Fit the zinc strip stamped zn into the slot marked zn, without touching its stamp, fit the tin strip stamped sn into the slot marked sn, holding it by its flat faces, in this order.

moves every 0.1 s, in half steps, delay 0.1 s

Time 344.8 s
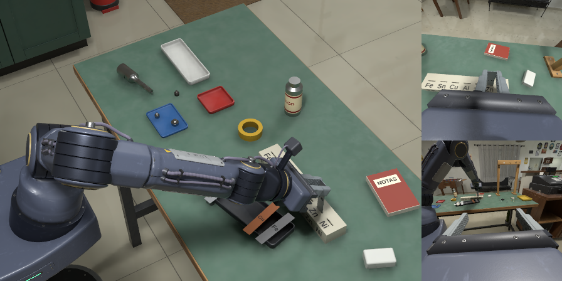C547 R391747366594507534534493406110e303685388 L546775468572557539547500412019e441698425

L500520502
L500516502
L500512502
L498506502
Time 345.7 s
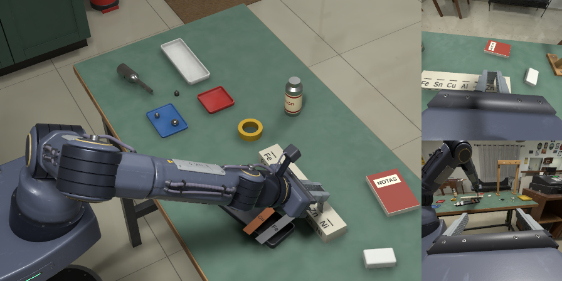C547 R391747366594507534534493406110e303685388 L546778468572557539547500412019e443702423

hold
hold
hold
hold
hold
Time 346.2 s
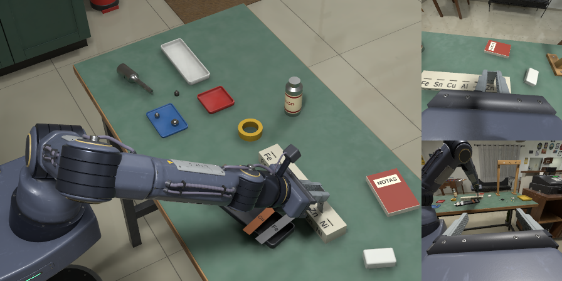C547 R391747366594507534534493406110e303685388 L546778468573557539547500412019e443702423

hold
hold
hold
hold
hold
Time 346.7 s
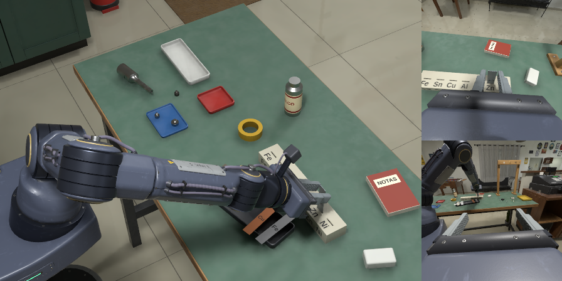C547 R391747366594507534534493406110e303685388 L547779468572557539547500412027e443702423

L493472505498502502500
L483446511494502501500
L466448517481504502500
L454468523471508504500
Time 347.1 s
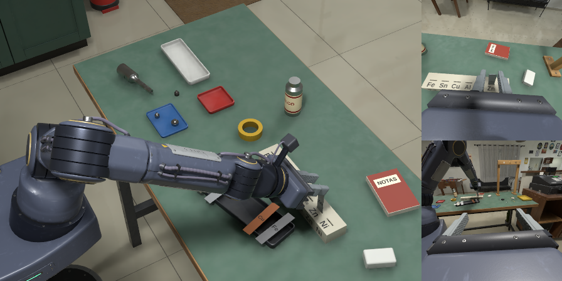C547 R391747366594507534534493406110e303685388 L543771470573560534546495411027e438691432

L443478527462510504500
L441486528464510505500
L461494518477506503500
hold
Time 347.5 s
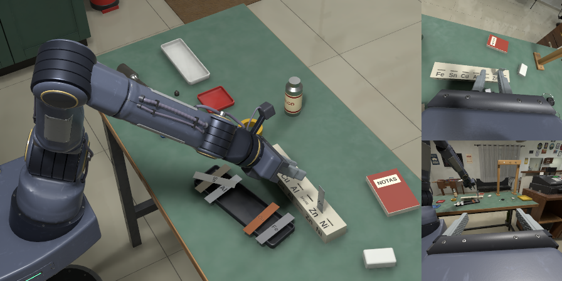C547 R391747366594507534534493406110e303685387 L532768475572568514541475412027e432676457

L500500500
hold
Le501496513
hold
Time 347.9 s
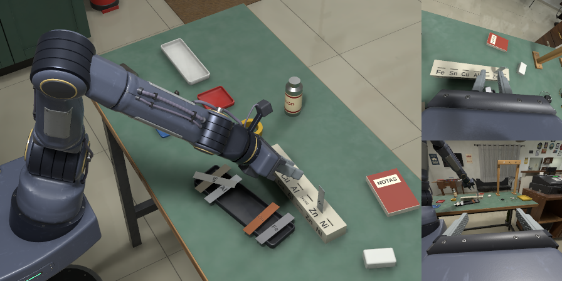C547 R391747366594507534534493406110e303685387 L532768474572568514541475412027e432676457

hold
Le503496517
hold
Le504494531
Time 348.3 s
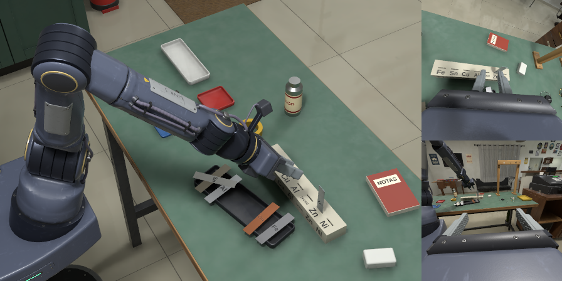C547 R391747366594507534534493406110e303685388 L533768474572568514541475412027e433675460

L497498504500500500540e506490550
L483496511492502500540e492486568
L461496518481506502540e471484551
L446498525472508504540e456490503
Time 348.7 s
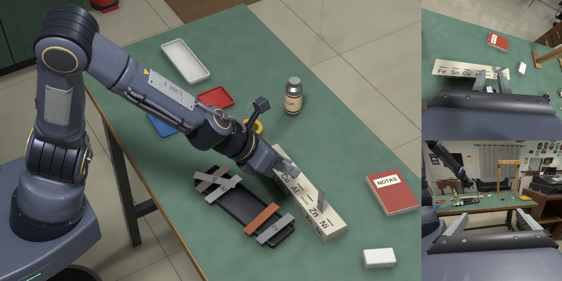C547 R391747366594507534534493406110e303685388 L529767476572569508539470413037e430672472

L432498531468508506540e454494466
L423500537464508505531e464498468
L418502542462510504500e482500478
L418508542462510504500e510506482
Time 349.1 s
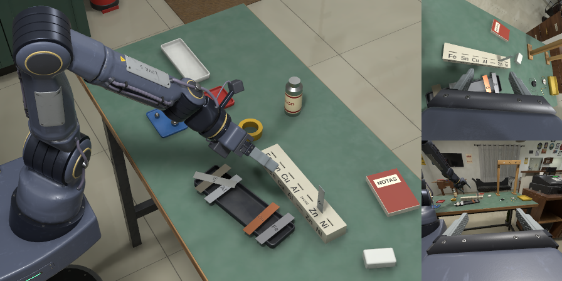C547 R391747366594507534534493406110e303685387 L513768483569571486535450421082e423672466

L418512542460510504500e537508491
L418516540460510504500e557508520
L424520539462510506500e561504560
L426524540462510506500e552502601
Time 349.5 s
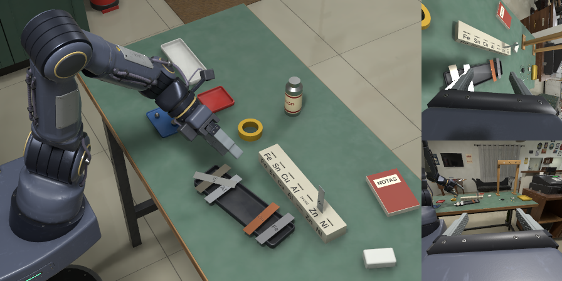C547 R391747366594507534534493406110e303685387 L496771491565565462532430436082e432673470

L429528536460510506500e533504636
L437532530460510504500
L446536525460512504500e474524684
L455536521464510505500e450538682
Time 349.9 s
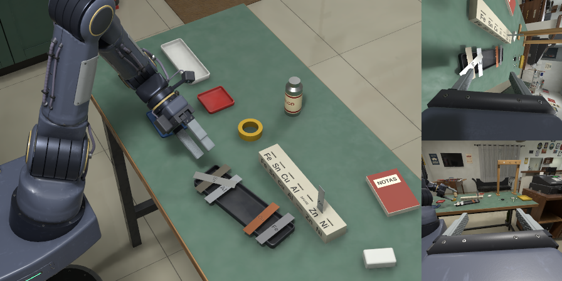C547 R391747366594507534534493406110e303685387 L483778496559553439530415456082e434676502

L472522517477506503500e455530615
L489510506
hold
hold
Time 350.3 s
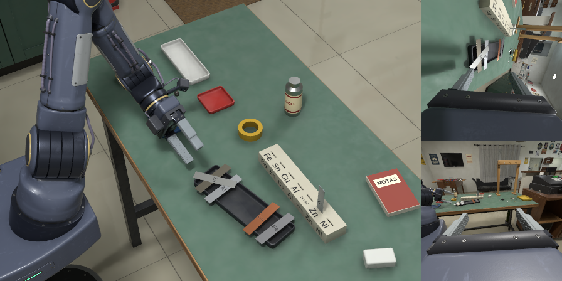C547 R391747366594507534534493406110e303685387 L479781498557547432530412464082e428680518

L500514498e489510524
L501528496e477522550
L503534496e472530564
L503532496e474532558
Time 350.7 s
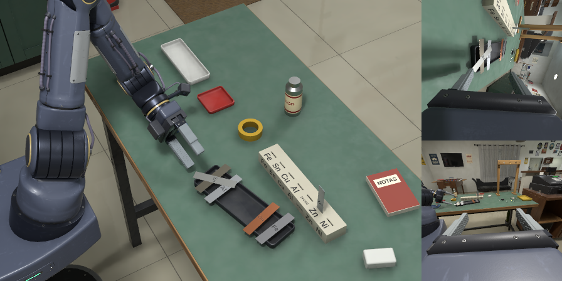C547 R391747366594507534534493406110e303685387 L480786497557547433530412464082e424684526

L506522491e486522536
L512510484e499512514
L514504481
L514502482
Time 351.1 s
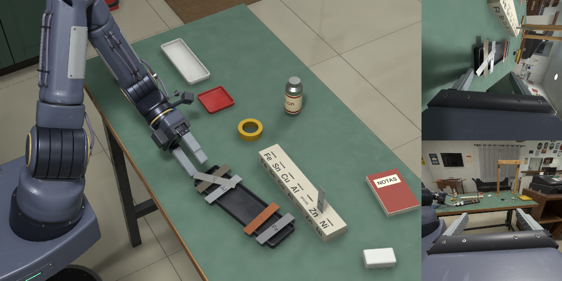C547 R391747366594507534534493406110e303685388 L482789494557547433530412464082e423688532

L508498489
L503494496
L500494500
hold
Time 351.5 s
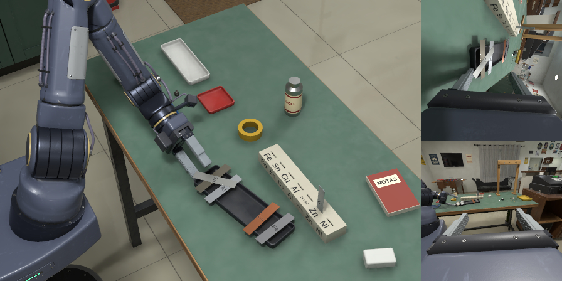C547 R391747366594507534534493406110e303685388 L483788493557547433530412464082e423687531

hold
L500498502500500500460
L500498502500500500460
L500498502500500500460
hold
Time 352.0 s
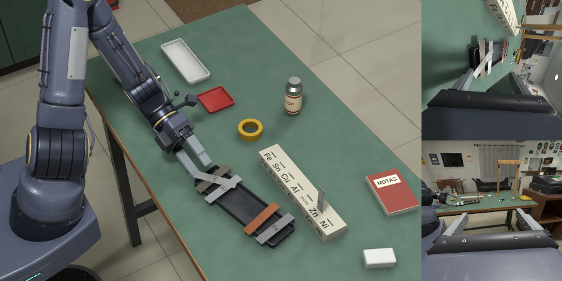C547 R391747366594507534534493406110e303685388 L483788493557547433531412464082e424687530

L498500500500500500460
L498500500500500500460
L500500500500500500460
L500500500500500500462
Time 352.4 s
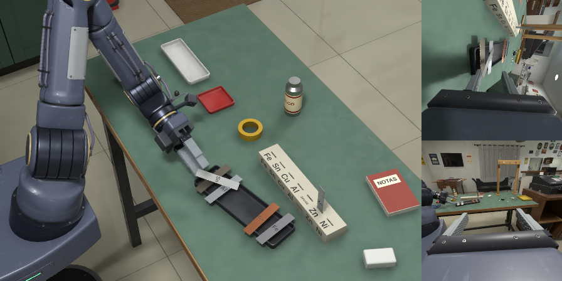C547 R391747366594507534534493406110e303685388 L483788493557547433531412464031e424687530

hold
hold
hold
hold
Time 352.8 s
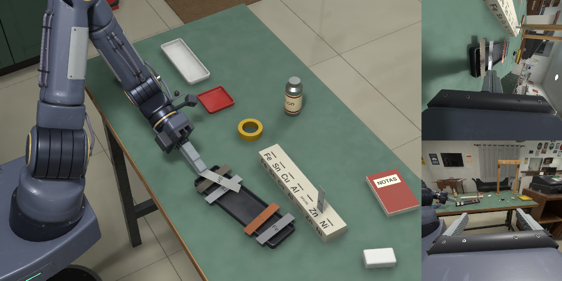C547 R391747366594507534534493406110e303685388 L483788493557547433531412464000e424687531

L500474502500498502500
L500450500499496504500
L503448495495490515500
L510456490491482525500
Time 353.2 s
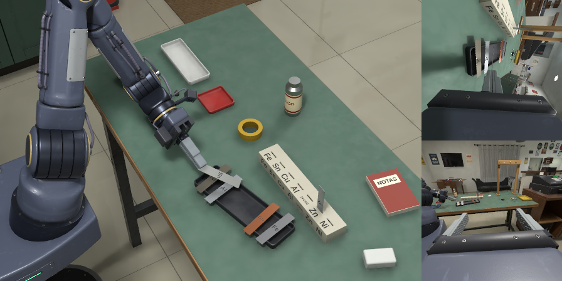C547 R391747366594507534534493406110e303685388 L484782493557549434534413465000e426679516

L516462491490478530500
L520464492489476532500
L524468495490476530500e559500363
L529470500490476530500
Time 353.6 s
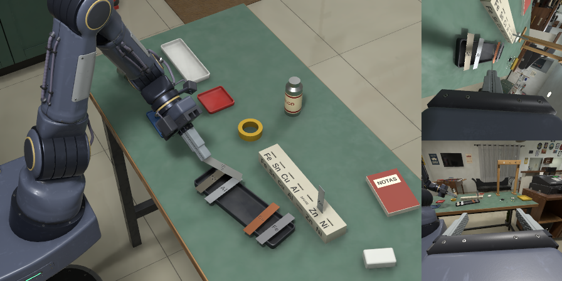C547 R391747366594507534534493406110e303685388 L487774491555557439558421478000e440675486

L532472503490476530500
L536476505490476530500
L539478508490478530500
L541480509490478530500
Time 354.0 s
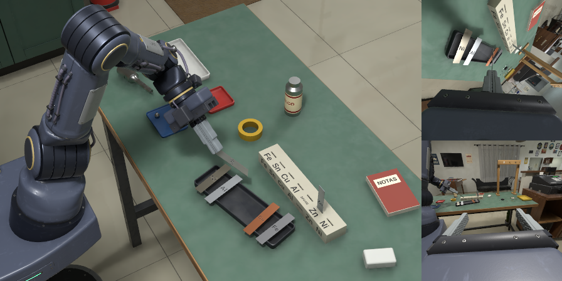C547 R391747366594507534534493406110e303685388 L495769492552565444576435496000e445678471

L545484511490476530500
L548488514490476530500
L552490517490478530500
L555490520490476530500
